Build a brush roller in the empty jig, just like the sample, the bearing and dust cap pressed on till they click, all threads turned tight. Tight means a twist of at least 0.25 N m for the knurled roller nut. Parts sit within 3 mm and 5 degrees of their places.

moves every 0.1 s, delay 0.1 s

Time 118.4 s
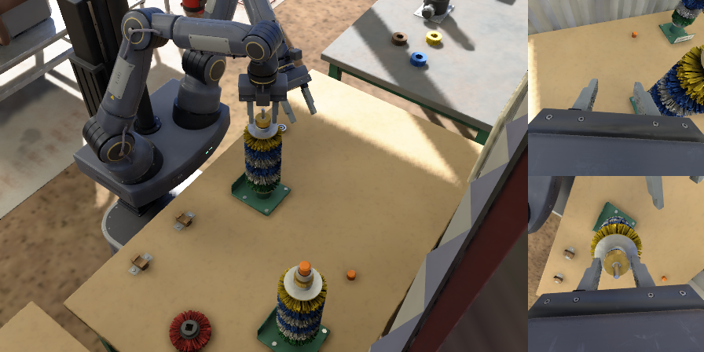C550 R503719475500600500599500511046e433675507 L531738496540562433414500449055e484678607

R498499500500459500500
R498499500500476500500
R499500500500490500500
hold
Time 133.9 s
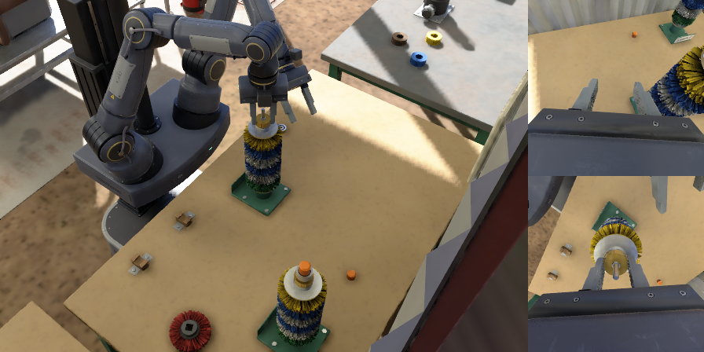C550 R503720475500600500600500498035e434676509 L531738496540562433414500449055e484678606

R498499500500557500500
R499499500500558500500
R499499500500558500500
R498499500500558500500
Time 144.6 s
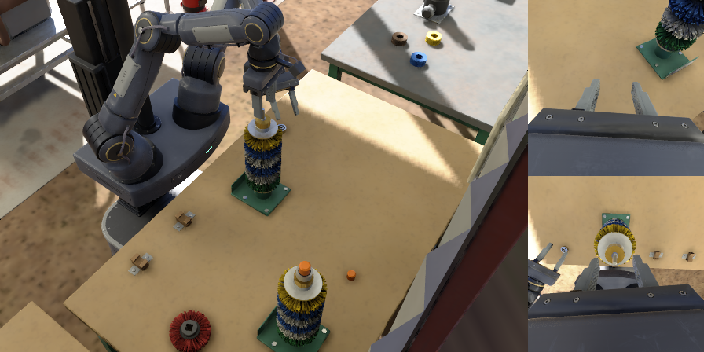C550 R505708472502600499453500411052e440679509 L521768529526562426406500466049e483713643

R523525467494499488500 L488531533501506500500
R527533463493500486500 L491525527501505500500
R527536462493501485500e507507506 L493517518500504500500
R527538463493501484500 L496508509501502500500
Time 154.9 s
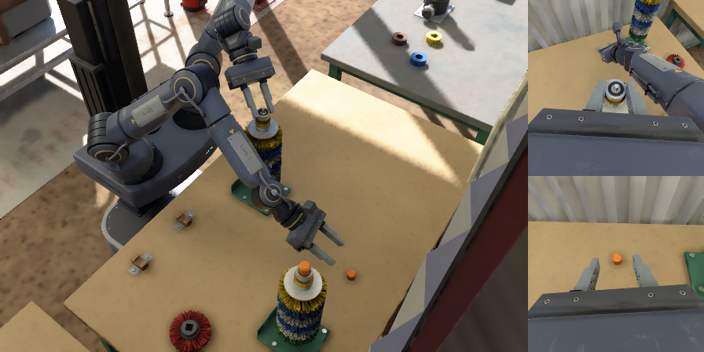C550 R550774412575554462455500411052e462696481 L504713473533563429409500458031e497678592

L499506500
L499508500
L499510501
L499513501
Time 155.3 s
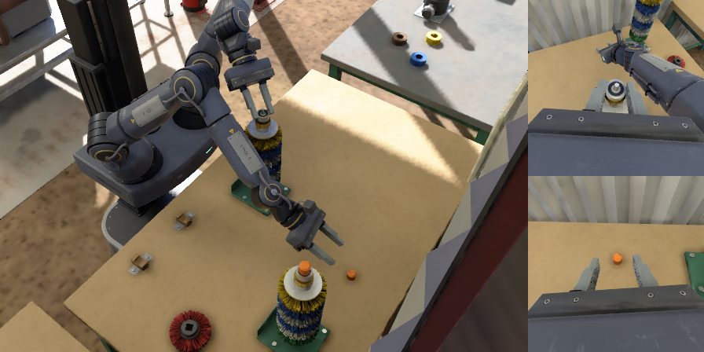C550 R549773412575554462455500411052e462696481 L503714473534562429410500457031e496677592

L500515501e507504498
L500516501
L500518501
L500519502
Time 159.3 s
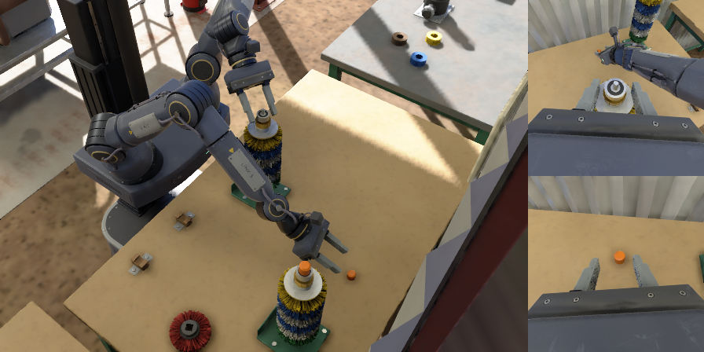C550 R554781410577556469463500407052e460698467 L503715473534560428410500457049e496678592

R506497492499496498500
R503497495
hold
hold
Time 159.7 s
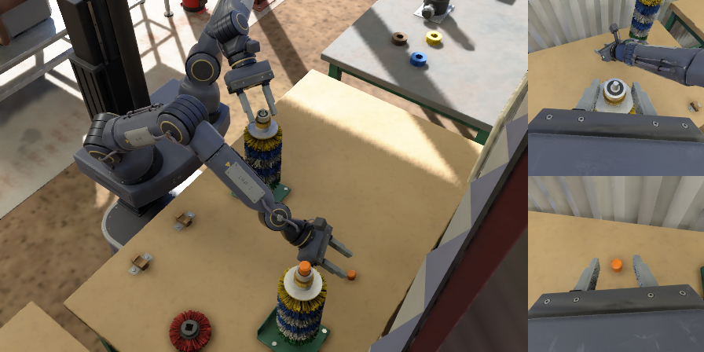C550 R556781408579554472467500406052e457700456 L503715473534560428410500457049e496678592

R500501500500500500487 L496495506
R502504499 L494490513
R503506499 L497485521
R504506500 L503483526500499500500
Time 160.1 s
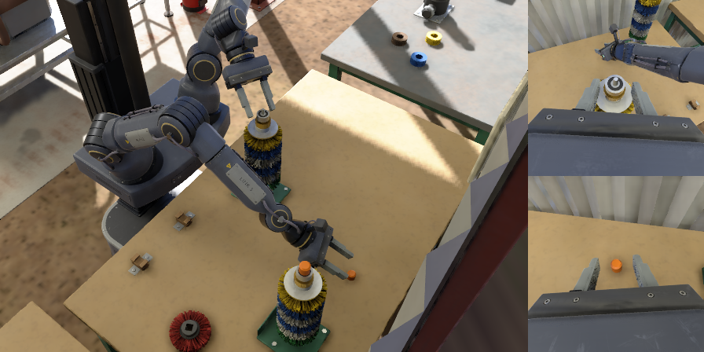C550 R557782407579554472467500406051e457701456 L502713476534560428410500457049e494677595

R504507500 L517484527500498500500
R504506499 L529489525501497500500
R504506498 L539493523501496500500
R503507499 L543495522501496500500
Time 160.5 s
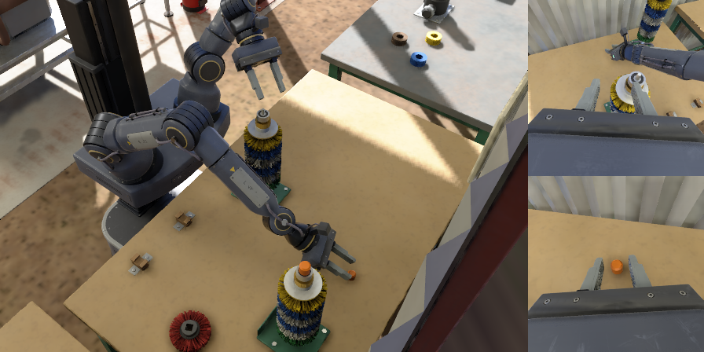C550 R559785407579554472467500406039e459704455 L511707486536561429411500454049e501685603

R502507499 L542496520501496500500
R502507499 L537497518501497501500
R502507499 L526498513501497500500
R501506499 L517498509
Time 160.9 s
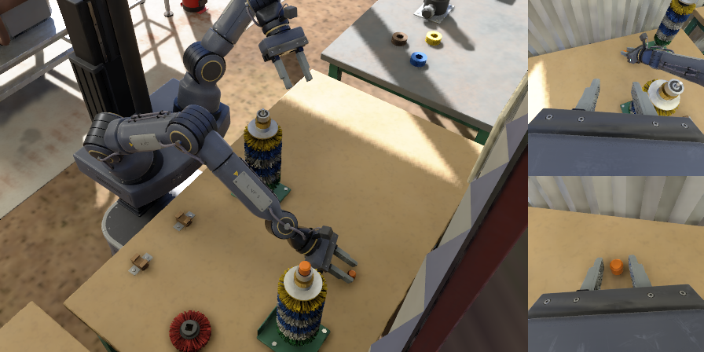C550 R560788406579554472467500406039e461707455 L528706494539562432413500450049e507693608

R500503500 L508498504
hold
L499499500
R499499500500500500461
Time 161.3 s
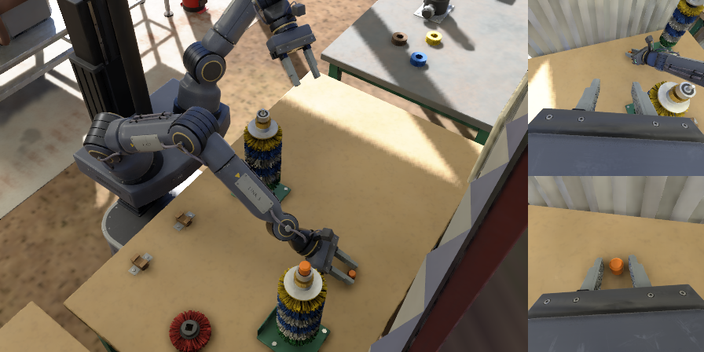C550 R561790406579554472467500406039e462709455 L531706496540562433414500449049e508695609

hold
hold
hold
hold
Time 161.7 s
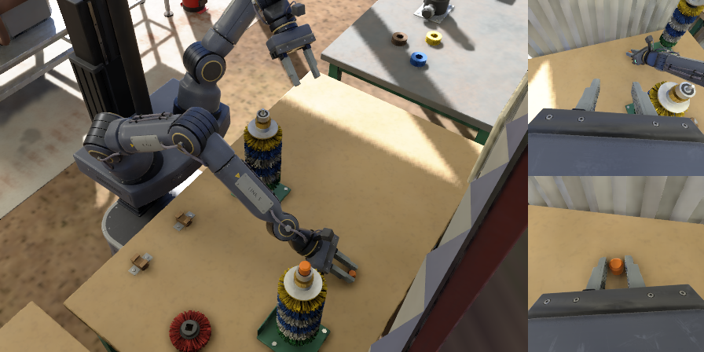C550 R561790406579554472467500406022e462709455 L531706496540562433414501449049e508694609

hold
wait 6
R498490501
R498479502
R496467507e480479490 L498499500
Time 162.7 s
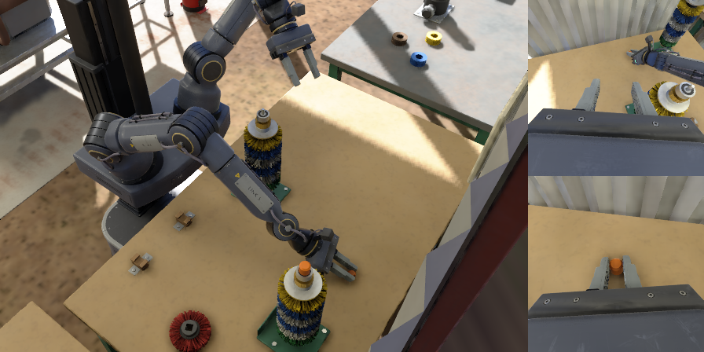C550 R561789406579554472467500406021e462708455 L531706496540562433414501449049e508694609

R493460513e474474490
R489454520e470469495
R486453525e468469498
R485454529e467470499
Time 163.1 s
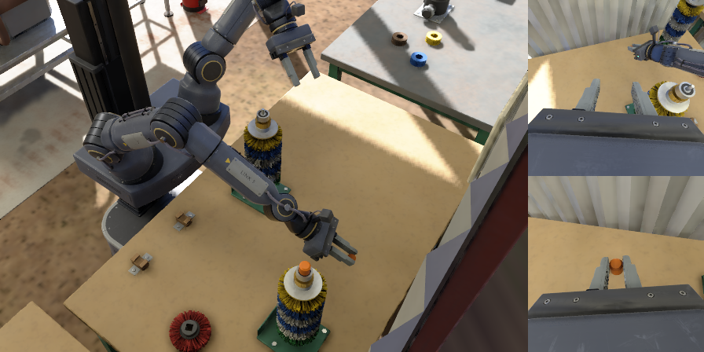C550 R559773411579554472467500406021e452697452 L531706496540562433414501449049e508694609

R483456531e467473500 L499499500
R483456530e467476501
R482457529e468478503
R481458530e468480505
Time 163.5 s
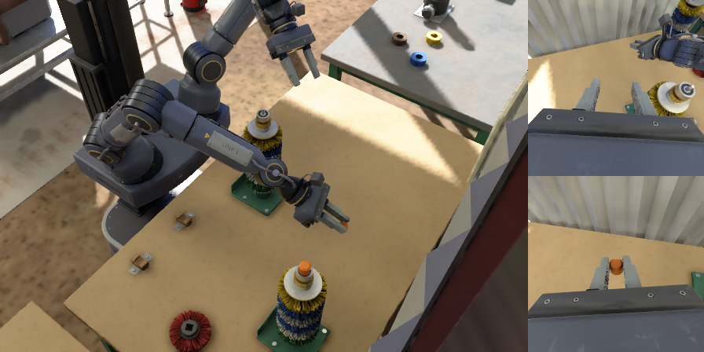C550 R553754423579554472467500406021e438685453 L531706496540562433414501449049e508694609

R479459531
R478459530
R477460530
R476462531
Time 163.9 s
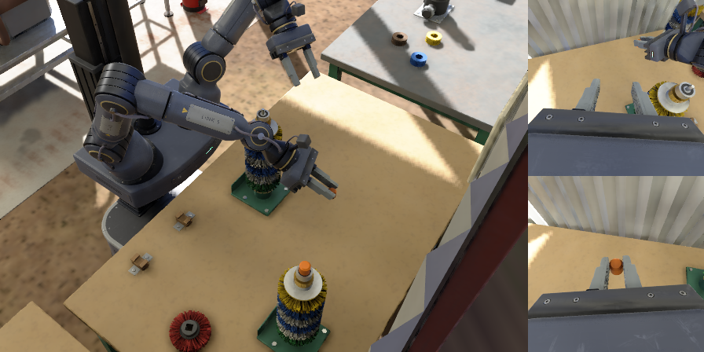C550 R544737435579554472467500406021e425677457 L531706496540562433414501449049e508694609

R474462531
R472464531
R470467531
R468468532
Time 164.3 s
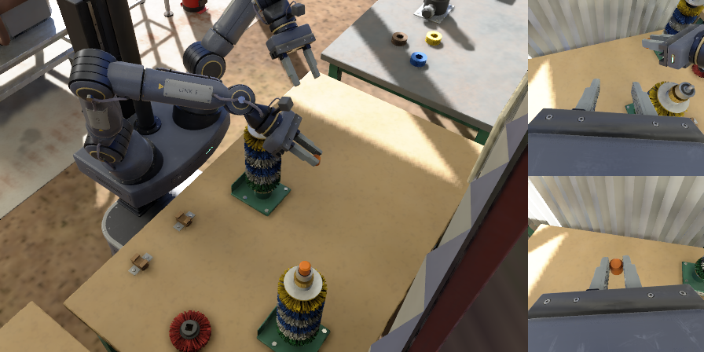C550 R534721448579554472467500406021e411671461 L531706496540562433414501449049e508694609

R465470532
R464474532
R462475532
R463480529
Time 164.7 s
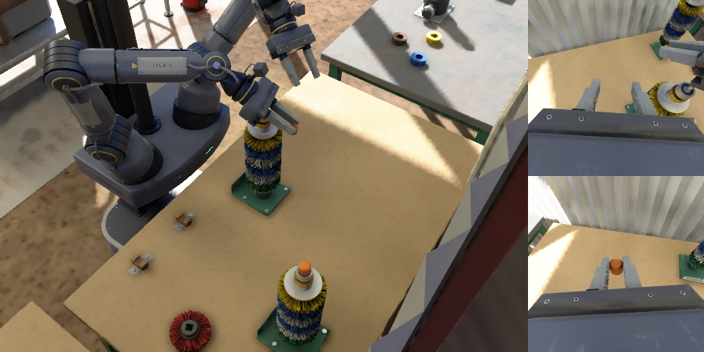C550 R520709462579554472467500405021e397669464 L531706496540562433414501449049e508694609

R465484526
R472490520
R480493513
R489497507
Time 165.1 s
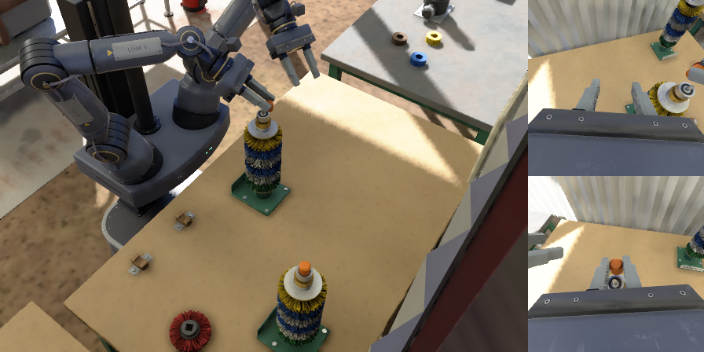C550 R507702472579554472467500406021e385669466 L531706496540562433414501449049e508694609

hold
hold
hold
hold
R499505500
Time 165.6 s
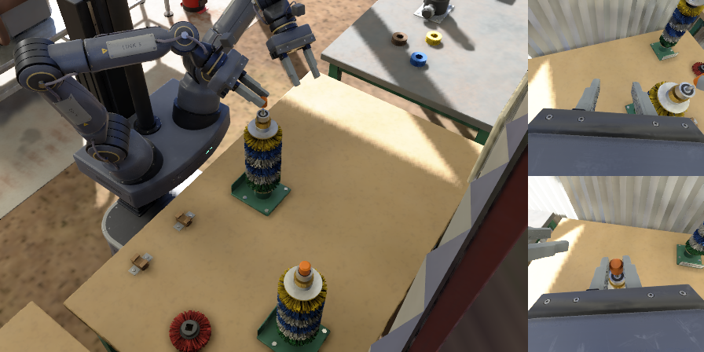C550 R504702474579554472467500406021e383669466 L531706496540562433414501449049e508694609

R499510501
R499512501
R499509500
R499506500
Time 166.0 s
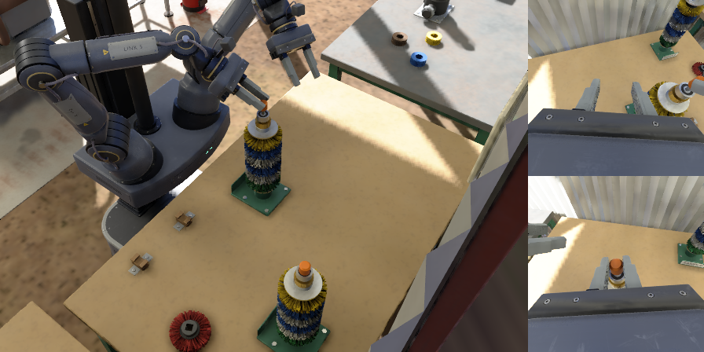C550 R504705474579554472467500406021e383669466 L531706496540562433414501449049e508694609

hold
hold
hold
R499500500
R499502500
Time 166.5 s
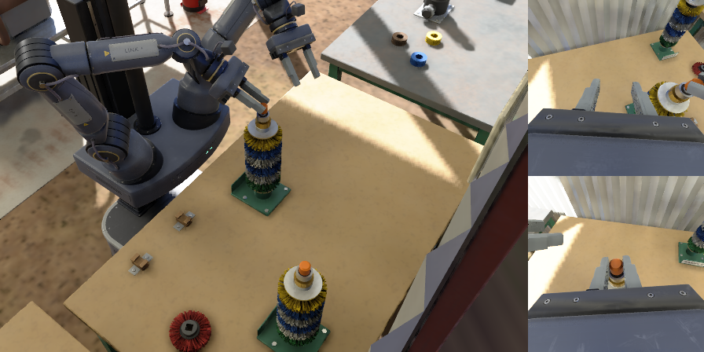C550 R504707474579554472467500406021e383669466 L531706496540562433414501449049e508694609

R499504500
R499505500
R498506500
R498506500
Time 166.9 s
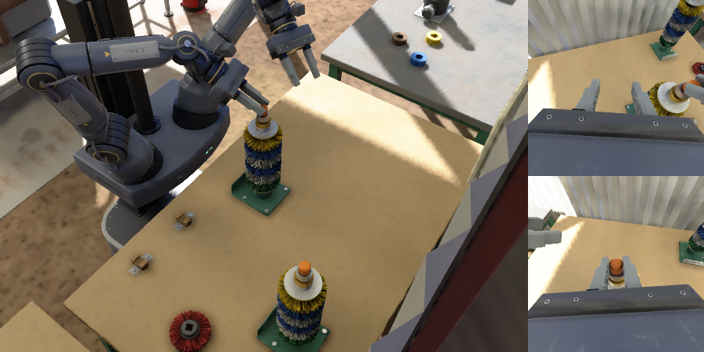C550 R504709474579554472467500406021e384669466 L531706496540562433414501449049e508694609

R499507500
R499510500
R499512500
R499513500
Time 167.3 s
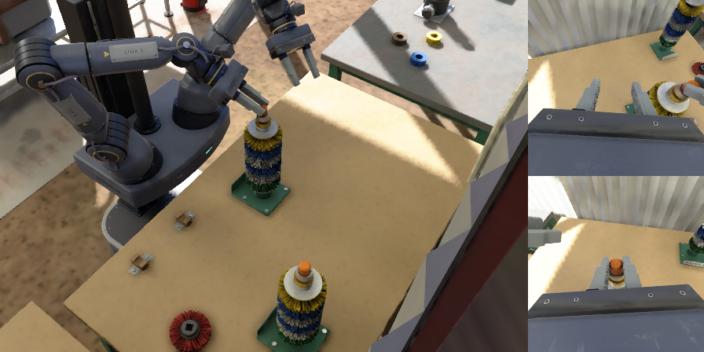C550 R504709474581552472467500405021e383669466 L531706496540562433414501449049e508694609

R499516500
R499518499
R500500499500500500500
hold
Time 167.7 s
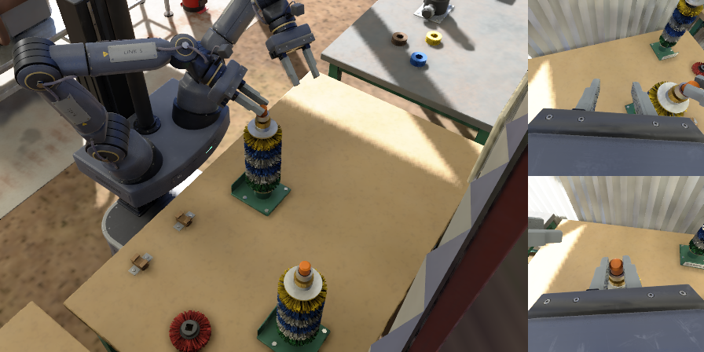C550 R504709474582550472467500405021e383669466 L531706496540562433414501449049e508694609

hold
hold
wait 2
R499499501
R499498501
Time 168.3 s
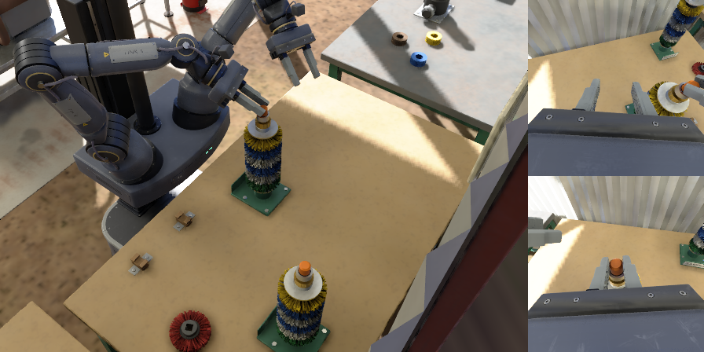C550 R504709474581551472467500405021e383669466 L531706496540562433414501449049e508694609

hold
R499498500
hold
hold
R499498500500500500519
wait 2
R498498501
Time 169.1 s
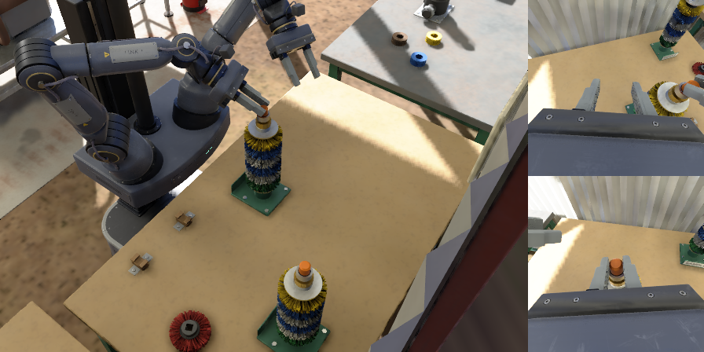C550 R505709474581552472467500405021e383669466 L531706496540562433414501449049e508694609

hold
hold
hold
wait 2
R490495503500500500520
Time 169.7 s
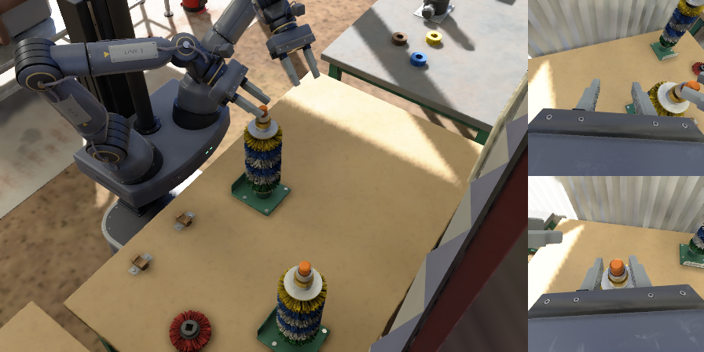C550 R504709474581552472467500405040e383669466 L531706496540562433414501449049e508694609

R480489506
R467485511
R458485514
R451489517
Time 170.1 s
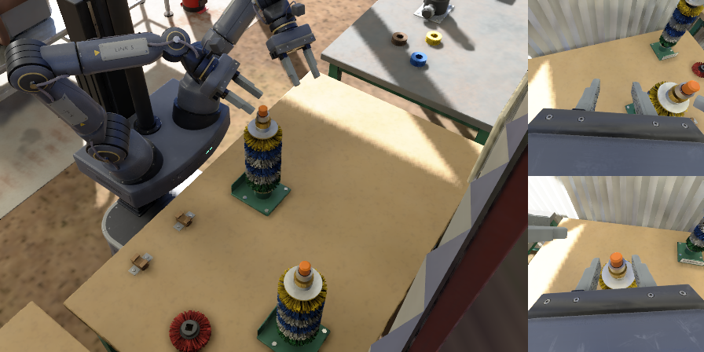C550 R497705477581552472467500405055e376671466 L531706496540562433414501449049e508694609

R453495516
R462499513500500500500
R474500508
R486500505
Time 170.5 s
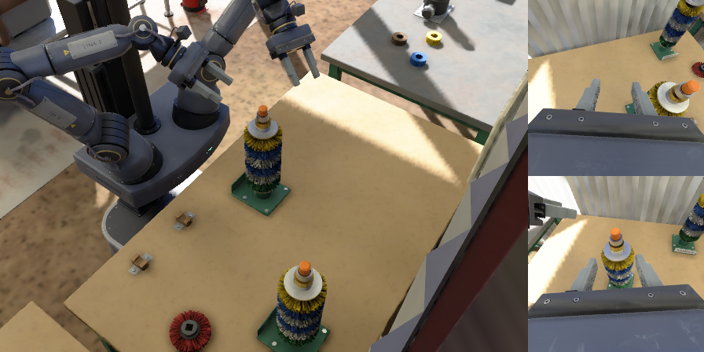C550 R479702483581551472467500405060e361677466 L531706496540562433414501449049e508694609

hold
hold
hold
hold
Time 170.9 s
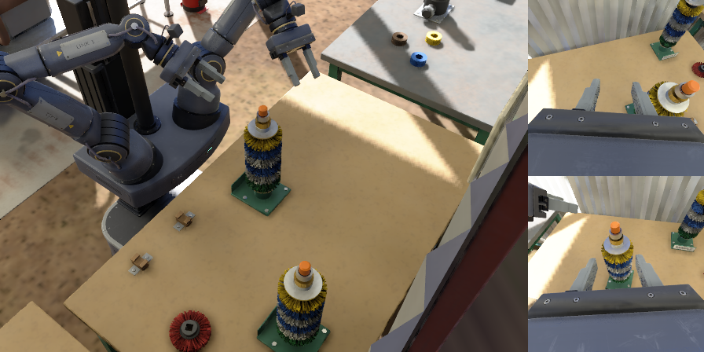C550 R476702484581551472467500405060e358678466 L531706496540562433414501449049e508694609

hold
R499500500
hold
hold
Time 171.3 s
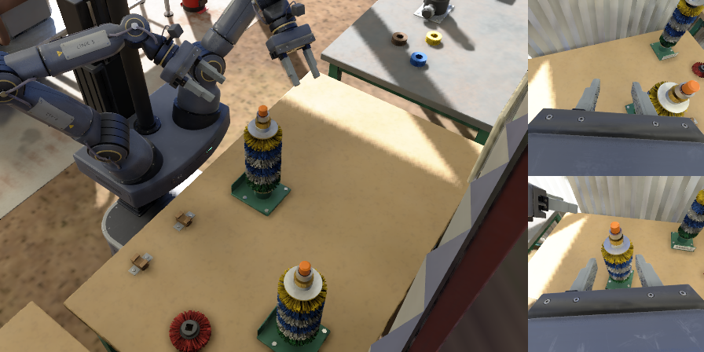C550 R476702484581551472467500405060e358678466 L531706496540562433414501449049e508694609

hold
hold
hold
hold
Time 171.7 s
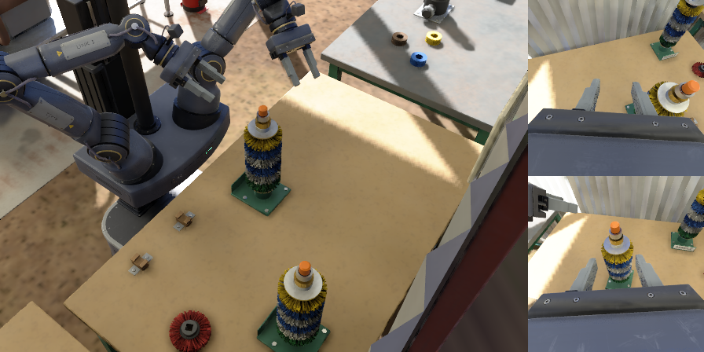C550 R476702484581552472467500405060e358678466 L531706496540562433414501449049e508694609

done
